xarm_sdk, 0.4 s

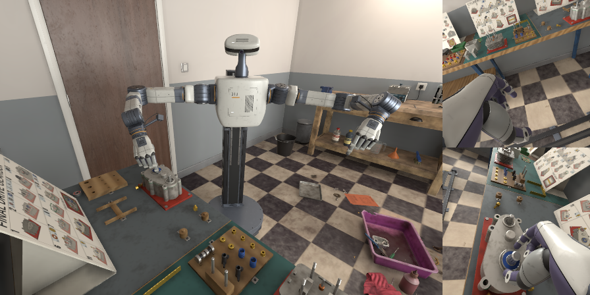R 491 -421 947, -7 21 -97, 96 28 -1, 27, tips 15 17 125, 15 75 125, 6 44 70, -10 41 62, -22 40 56. L 533 380 1025, -19 -24 -95, -77 64 -1, 41, tips 15 -8 124, 15 -85 126, 7 -44 74, -10 -40 66, -22 -39 60. Base. Camera 1264 -223 1379, -91 9 -41, 9 100 1
right.set_servo_cartesian([490.9, -420.8, 947.0, -179.4, -13.0, 106.2])
right.set_gripper_position(237)
right.move_thumb(15.3, 17.5, 124.6)
right.move_index(15.3, 74.7, 125.5)
right.move_middle(6.3, 43.9, 70.2)
right.move_ring(-9.5, 40.9, 61.9)
right.move_little(-21.6, 40.0, 56.2)
left.set_servo_cartesian([532.7, 379.8, 1024.8, -179.5, -18.0, -130.0])
left.set_gripper_position(364)
left.move_thumb(15.3, -8.3, 124.5)
left.move_index(14.8, -85.3, 125.7)
left.move_middle(6.6, -43.6, 74.4)
left.move_ring(-9.9, -39.8, 65.8)
left.move_little(-21.5, -38.8, 59.9)
base.move(0.0, 0.0, 0.0)

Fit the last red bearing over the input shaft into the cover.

right.set_servo_cartesian([491.0, -421.9, 950.9, -179.4, -13.1, 105.7])
right.set_gripper_position(234)
right.move_thumb(15.3, 18.3, 124.6)
right.move_middle(6.3, 43.3, 74.4)
right.move_ring(-9.5, 40.2, 65.0)
right.move_little(-20.8, 39.3, 59.2)
left.set_gripper_position(365)
left.move_thumb(15.3, -8.6, 124.5)
left.move_index(14.8, -85.1, 125.7)
left.move_middle(6.6, -43.6, 74.5)
left.move_ring(-9.9, -39.8, 65.7)
left.move_little(-21.3, -38.8, 59.9)
base.move(-0.1, 0.0, 0.0)
